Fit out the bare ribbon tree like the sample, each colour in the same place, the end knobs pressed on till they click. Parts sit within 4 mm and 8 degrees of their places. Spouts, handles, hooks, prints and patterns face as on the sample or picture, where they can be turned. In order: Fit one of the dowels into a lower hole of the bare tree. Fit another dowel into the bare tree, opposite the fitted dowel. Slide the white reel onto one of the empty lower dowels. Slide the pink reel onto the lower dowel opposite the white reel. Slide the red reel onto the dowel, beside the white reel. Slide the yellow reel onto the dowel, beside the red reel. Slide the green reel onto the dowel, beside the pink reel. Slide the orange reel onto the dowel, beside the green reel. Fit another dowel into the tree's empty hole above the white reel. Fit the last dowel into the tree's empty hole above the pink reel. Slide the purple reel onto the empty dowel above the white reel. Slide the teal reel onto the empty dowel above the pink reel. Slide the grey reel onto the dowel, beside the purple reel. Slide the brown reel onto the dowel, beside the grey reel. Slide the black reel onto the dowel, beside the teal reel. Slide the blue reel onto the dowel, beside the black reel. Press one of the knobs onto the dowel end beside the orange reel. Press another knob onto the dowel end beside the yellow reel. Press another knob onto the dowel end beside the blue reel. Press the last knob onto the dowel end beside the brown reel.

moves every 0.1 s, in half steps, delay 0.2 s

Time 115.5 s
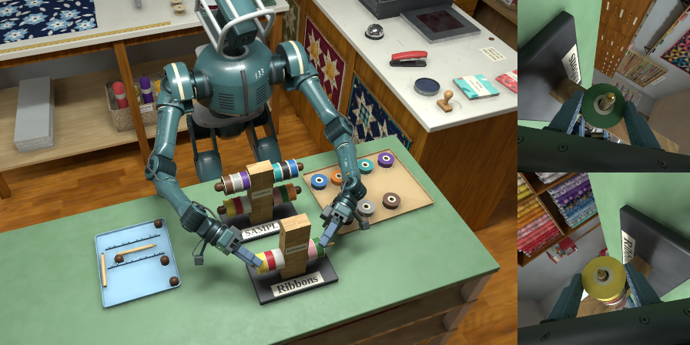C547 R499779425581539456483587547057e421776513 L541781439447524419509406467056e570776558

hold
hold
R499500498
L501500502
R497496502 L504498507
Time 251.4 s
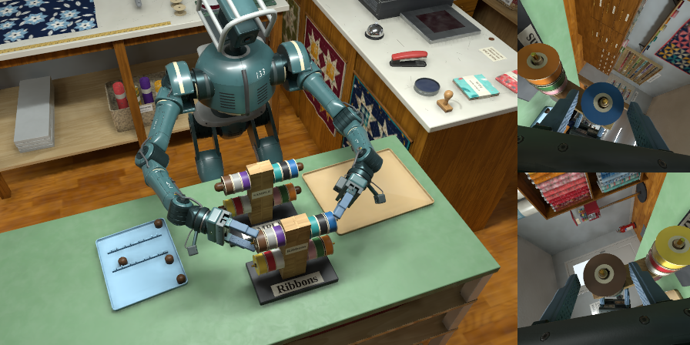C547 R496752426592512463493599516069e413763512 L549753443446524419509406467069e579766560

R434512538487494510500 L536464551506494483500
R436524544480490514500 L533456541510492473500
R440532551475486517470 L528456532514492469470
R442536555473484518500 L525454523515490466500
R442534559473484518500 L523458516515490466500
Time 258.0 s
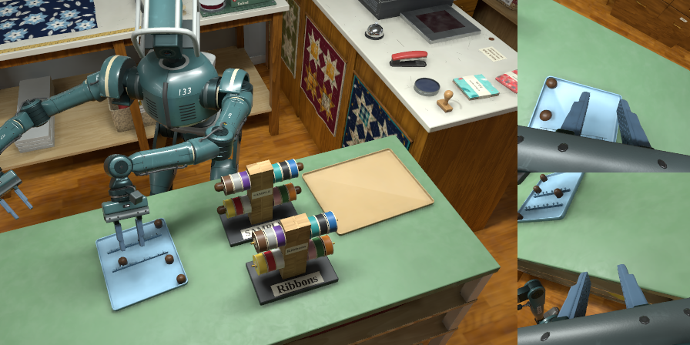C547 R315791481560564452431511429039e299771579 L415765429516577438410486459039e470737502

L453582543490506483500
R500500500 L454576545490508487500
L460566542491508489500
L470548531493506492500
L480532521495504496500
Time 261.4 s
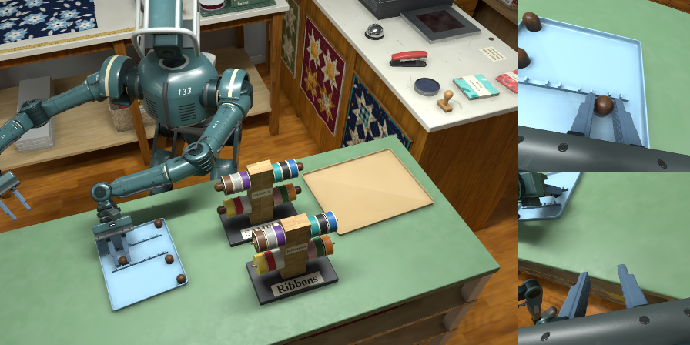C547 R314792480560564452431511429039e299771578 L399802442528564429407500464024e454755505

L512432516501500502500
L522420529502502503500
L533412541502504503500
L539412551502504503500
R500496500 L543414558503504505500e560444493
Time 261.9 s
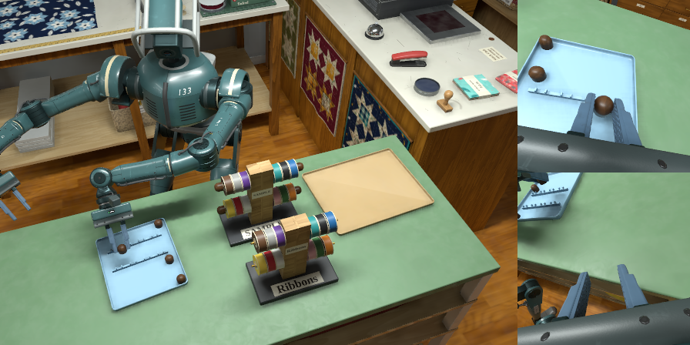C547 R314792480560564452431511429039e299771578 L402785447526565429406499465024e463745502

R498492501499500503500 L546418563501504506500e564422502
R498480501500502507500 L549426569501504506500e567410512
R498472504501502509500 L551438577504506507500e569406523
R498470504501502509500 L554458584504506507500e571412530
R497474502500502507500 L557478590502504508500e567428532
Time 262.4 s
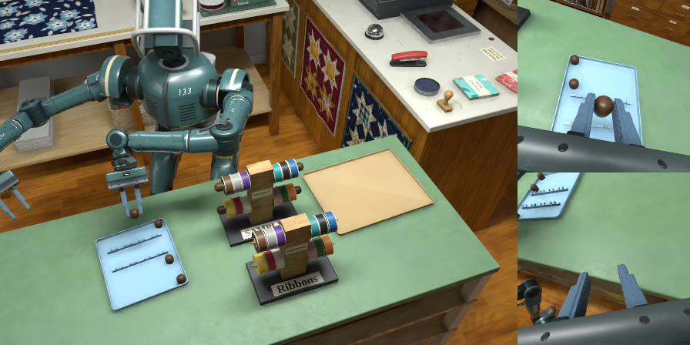C547 R314790481558565451430509429039e299770578 L412766461519567428405494469024e477730502

R498484501 L553500587503504510500e560444532
L547516581504504507500e550468522
L533522562505502504500e534490510
L522520538504500502500e518500503
L510512517
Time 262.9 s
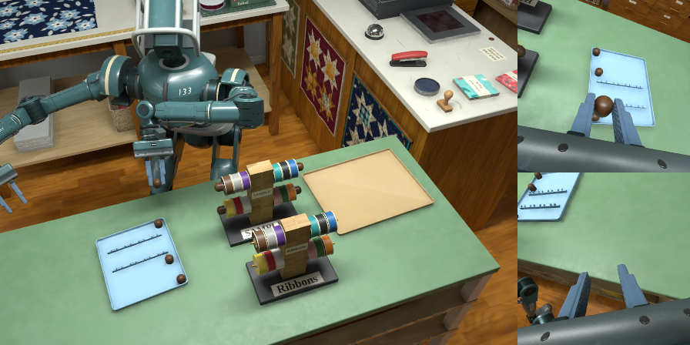C547 R313784481554568451429506430039e298768579 L427761486510569428404487475024e496713510

hold
hold
hold
B499502505
B497507518
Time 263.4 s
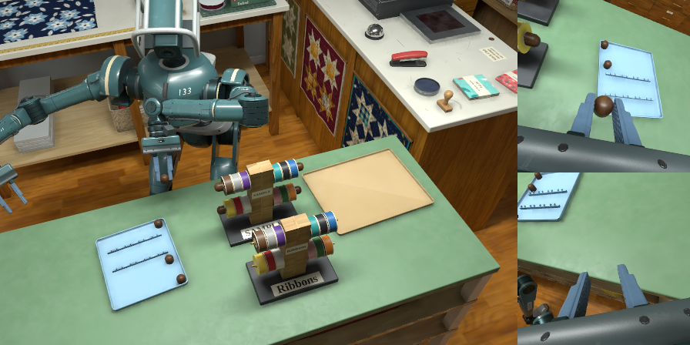C547 R313784481554568451429506430039e298768579 L429763489509570429404487474024e496713510

B494513536
B491519552
R502498499 B490522560
B490522560
B491519552
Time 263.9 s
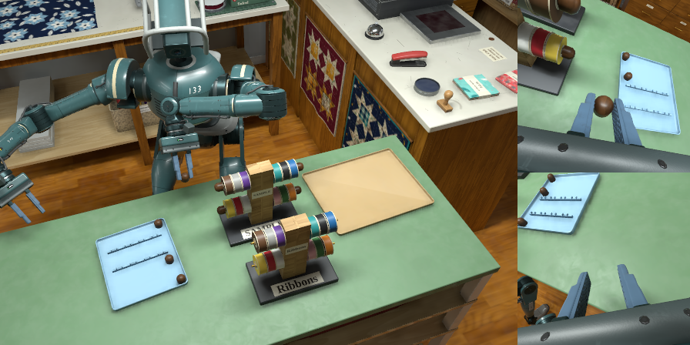C547 R334785470560568457438506422039e306768568 L449763491518570431408487463024e510713518

L498500501 B493513538
R498500501500500500500 B496507520
B499504512
B499508521
B498515539
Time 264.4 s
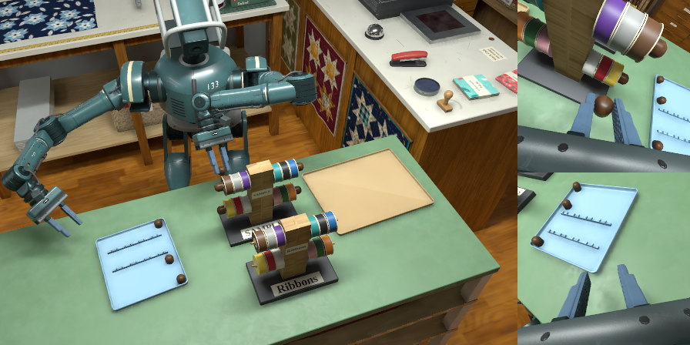C547 R363784459565568467450506414039e323768549 L473763498528570434414487450024e532713536

B496521553
B496524560
B496524559
B497520550
B497514535
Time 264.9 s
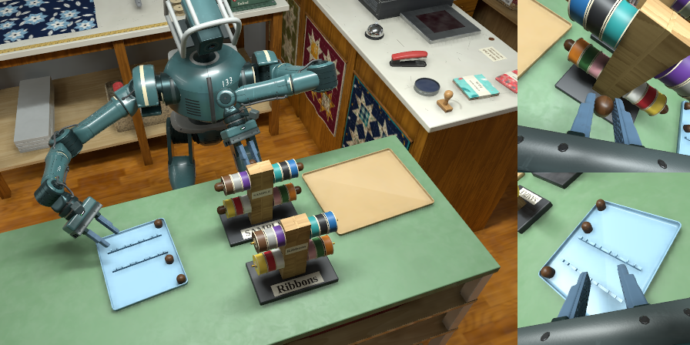C547 R402784450571568480467506406039e346768531 L503763508539570441425487435024e554713556

B499506517
hold
hold
hold
hold
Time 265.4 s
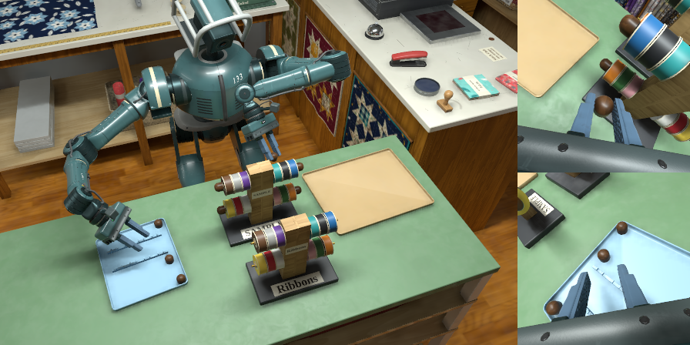C547 R415785448572568484473506404039e354768526 L512763512543570443430487430024e560713564

hold
hold
R511498503 L504496500498500504500
R523500503497498499500 L511490498495500507500
R540508502495496499500 L520482498490498515500
R553522495494496497500 L526474497487498521500
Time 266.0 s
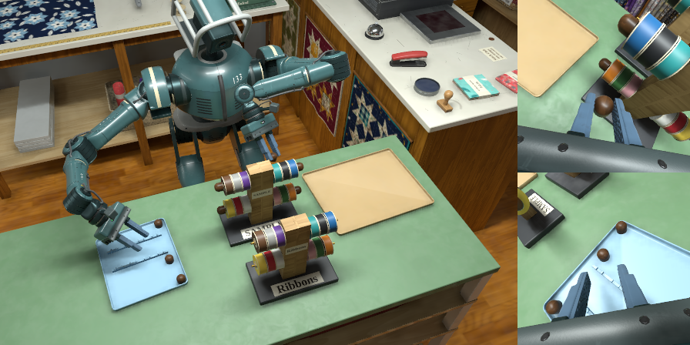C547 R417784448572568484473506404039e355768525 L513763512542570443430485430024e562713566

R558534489494496497500 L533468497487498526500
R554542485494498497500 L535466496487496529500
R539534487495498496500 L533468497487496529500
R523524489 L529470497487498526500
R510512494 L521478497492498518500
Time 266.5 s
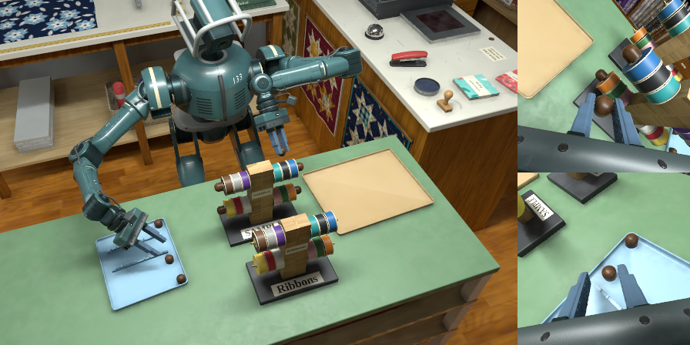C547 R430792446574565483476501403039e360773522 L521755511528571435438462432024e576718578

R503504498 L515488498495498512500
L506494499
hold
hold
hold
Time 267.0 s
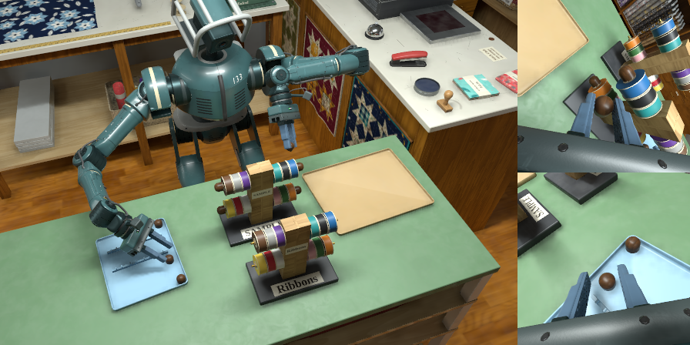C547 R432794445575564483477500403039e362774522 L525751511520570432444451433024e580721583

hold
hold
R497500499
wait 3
R502500499498496501500
R502502499498490501500
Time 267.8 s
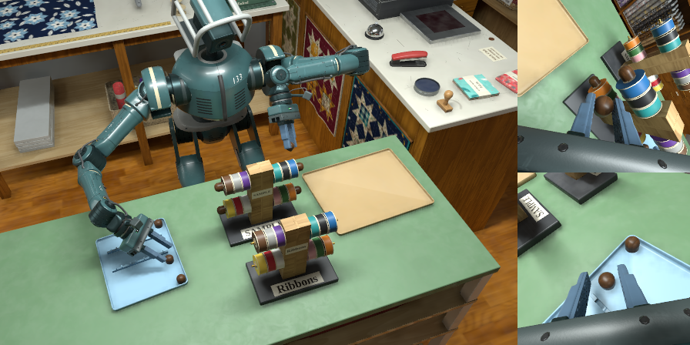C547 R432794445575564483477501403039e362774522 L525751511520570432444451433024e580721583

R504506500500482500500
R504510500500476500500
R504514500500478500500
R502516499500484500500
R501514497498492501500
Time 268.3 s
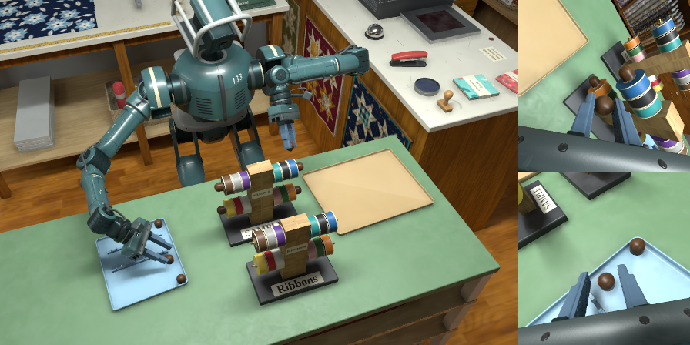C547 R433796445576564494492500400039e367774518 L525751511520570432444451433024e580721583

R500512496498496501500
R500508488
R500504484
R501500481
R498498480
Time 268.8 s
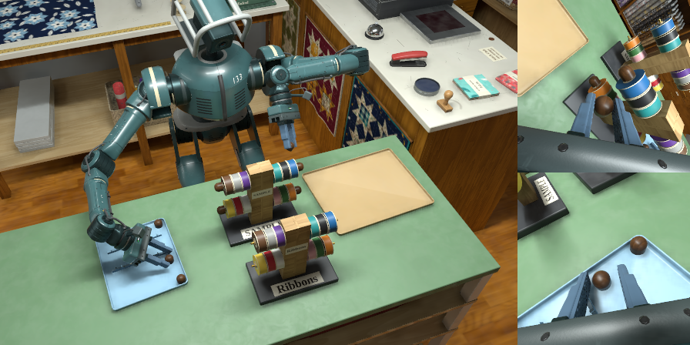C547 R433798443577564497497499400039e370775516 L525751511520570432444451433024e580721583

R499500482
R500500484
R501500490
R500500496
R498500501
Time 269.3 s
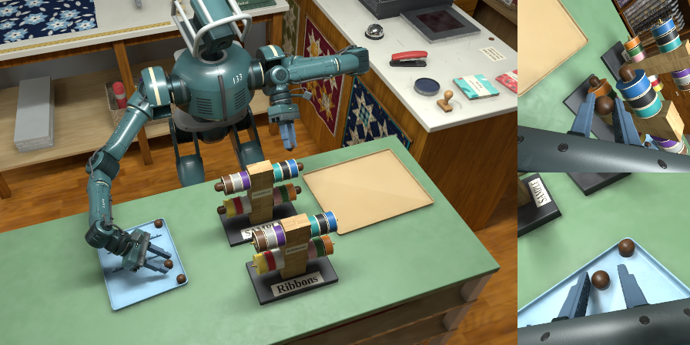C547 R433798439577564497497499400039e375773513 L525751511520570432444451433024e580721583

R500502504
R500506507
R500510507
R500514504
R501516502
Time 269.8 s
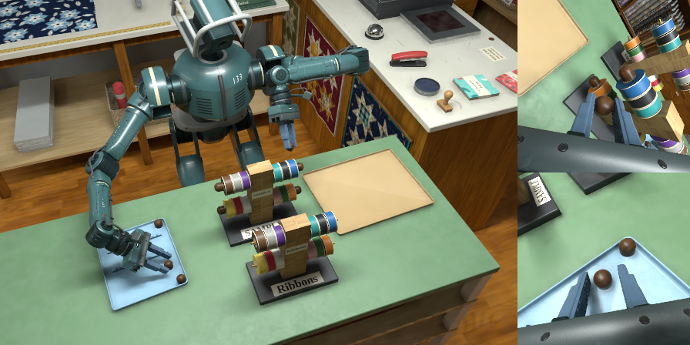C547 R432799440576564497497499400039e374774514 L525751511520570432444451433024e580721583

R500514500
R500510500
hold
hold
R500504500
R500500500501500502476
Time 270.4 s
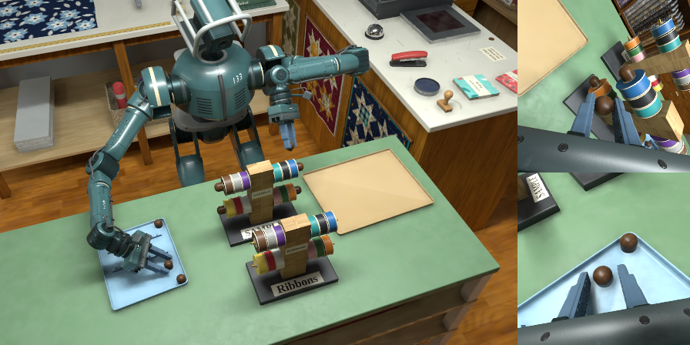C547 R433802440577564497496499400039e374775514 L525751511520570432444451433024e580721583

hold
R501498502
hold
R500500500
hold
hold
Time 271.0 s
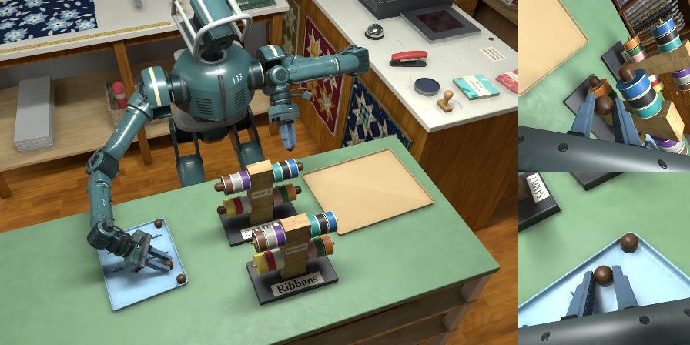C547 R433801440576564497496500400025e374775514 L525751511520570432444451433024e580721583

R500494500
R500488500
R502472499502502499500 L503498501499500503500
R503458498506506499500 L510494501499500505500
R512444497515516498500 L524488502497500511500
R522438494528528496500 L538482501494498517500
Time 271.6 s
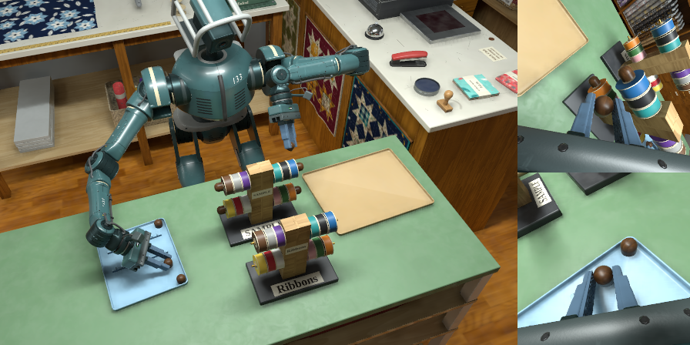C547 R433797440577564497495501400025e374774514 L525751511519570431445450433024e580721584

R534436492540542493500 L553478495493498527500
R545440490548552491500 L562482483491498533500e533540562
R551448489553556488500 L559492466492498537500e526540549
R554456489555558484500 L550504450493496539500e517536529
R558464489556558481500 L542516436494496538500
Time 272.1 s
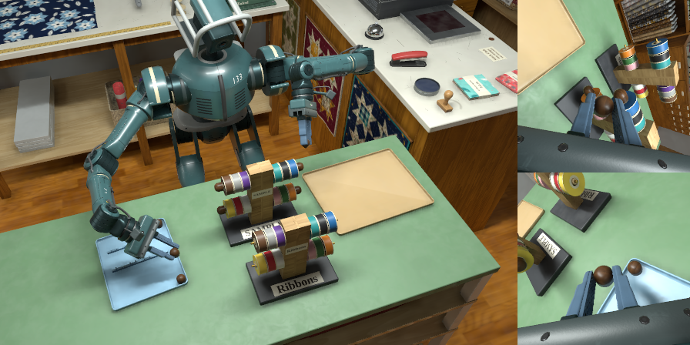C547 R443780438578561490459538417025e376767511 L539746508503568427461434436024e589731598

R561470490556556481500 L536526426493498536500
R566474490556554481500 L532532419494498538500
R567480489555554479500 L529538414496500537500
R570486489556554477500 L524542410497500534500
R571488491558554476500 L522546406499500533500
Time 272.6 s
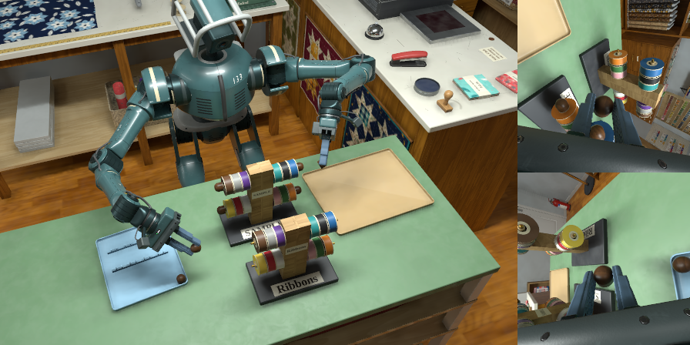C547 R460773435580556479440576475025e381766508 L549754488481562424488422439024e590740595

R574492492557552474500 L522546406499500533500e481532439
R574498492556550472500 L520548407499500533500e476536440
R569500492553548472500 L519546413499498531500e470536432
R563500493546542476500 L518542423500500528500
R546500496534530483500 L512530445499500519500
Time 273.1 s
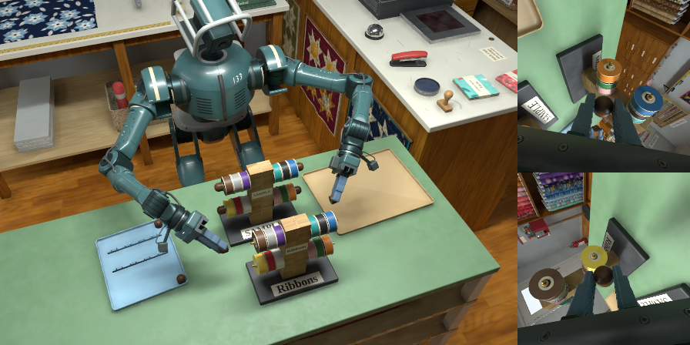C547 R479771432580551468464584541025e390766506 L555767464463553424512422439024e585749579

R529500497522518487500 L505518465500500512500
R511500498 L502506483
R504500500503502498500 L499502494
R500500500
hold
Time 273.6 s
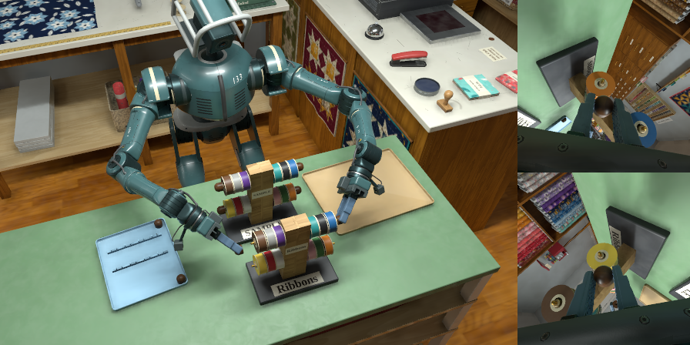C547 R486771431580549465480577560025e395766505 L557771455458549424520423439024e580754572

hold
L500500500501500502500
R502502496 L501504497
R503508489 L501510490
R508516477 L501520478499502498500
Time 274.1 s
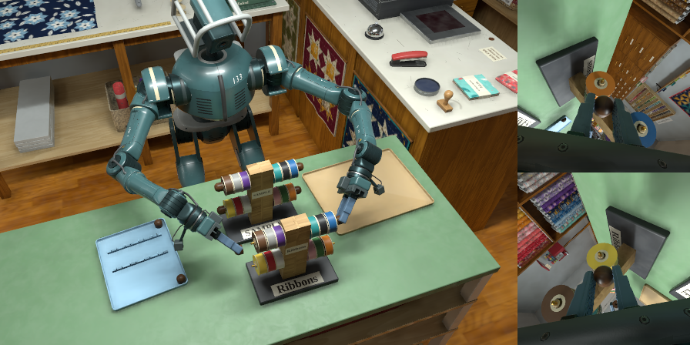C547 R486771431580549465480577561025e395766505 L557771455458549424521424439024e580754571

R509526464501502502500 L502532464
R513528462499502503500 L501538458501502497500
R514526469 L498536462
R516518479 L495524471
R517510493 L490514483
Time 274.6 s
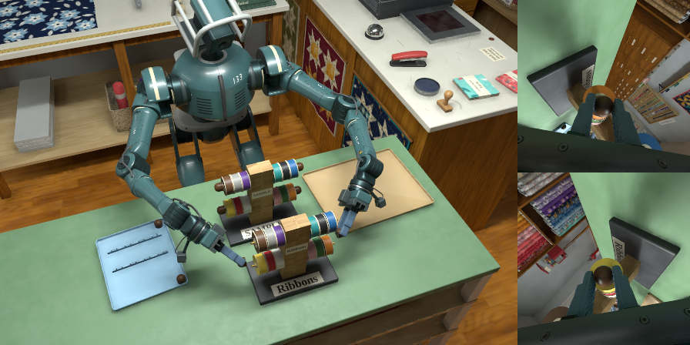C547 R489777423579550464479577561025e404765504 L557779446457550425518423438024e572757562

R517504502 L483506491
R517502506 L481502495
R517500506 L481500495
R512500505 L479498496
R505500501 L477496497
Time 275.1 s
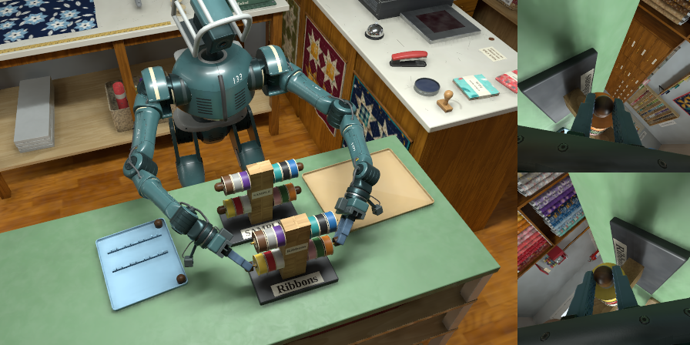C547 R493779423579550464479577560025e408765504 L555781444458550424519423439024e570758560

hold
R504500502
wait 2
L485498497
R501500502 L490498499
L499496503
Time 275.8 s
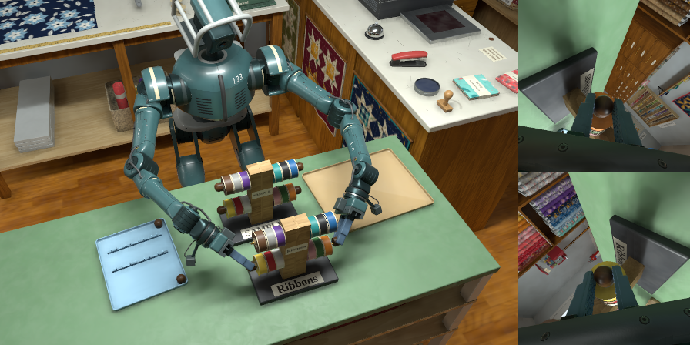C547 R494779423579550464479577560025e408765504 L554781444459551424519423439024e570757560

R498500501 L509492511
L516480523
L516472535499498503500
R500500500 L507464540
L501462541
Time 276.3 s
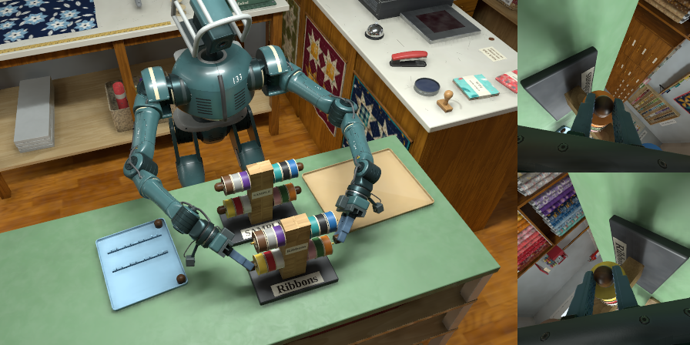C547 R494779423579550464479577560025e408765504 L556779446457550425518423439024e572757562

L498470532
L498484520501500502500
L499492510
hold
L500500500
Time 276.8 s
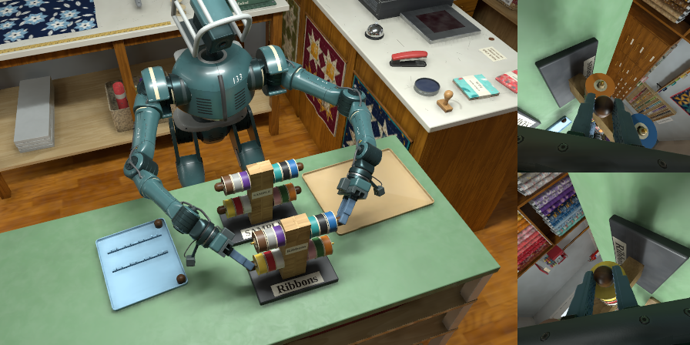C547 R494779423579550464479577560025e408765504 L557772455458549424520423439024e580754571

hold
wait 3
L499500498
hold
hold
hold
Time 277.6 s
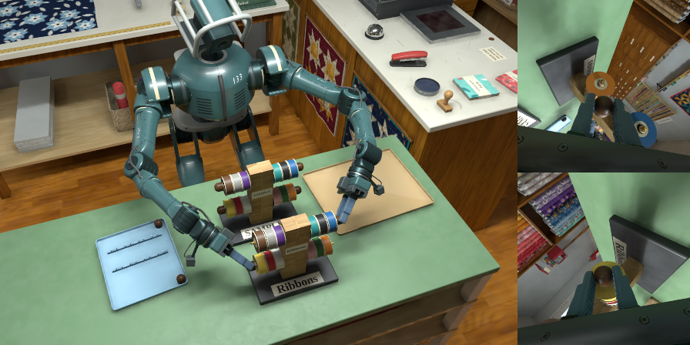C547 R494779423579550464479577560025e408765504 L556771455458549424520424439024e580754571

L501506495
L503514485499500498500
L502526471
L503534461501500497500
L503536461
L499530466501500497500
